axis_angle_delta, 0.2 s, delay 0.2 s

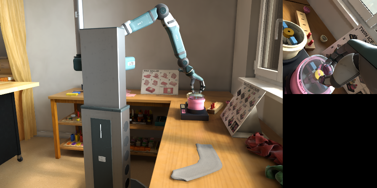R 373 -470 947, 3 0 -100, 50 -86 1, 32, tips 15 20 124, 20 67 125, 4 67 123. Base. Camera -1208 -652 1224, 92 35 -19, 35 -93 -1

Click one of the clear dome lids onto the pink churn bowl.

position: -0.1 0.2 -1.9; rotation: 0.86 0.50 0.07 0.6; gripper: 1.7; thumb: 0.2 2.9 -0.8; index: 0.0 -1.7 -0.5; middle: 0.0 -0.6 -0.2
base: 0.0 0.0 0.0
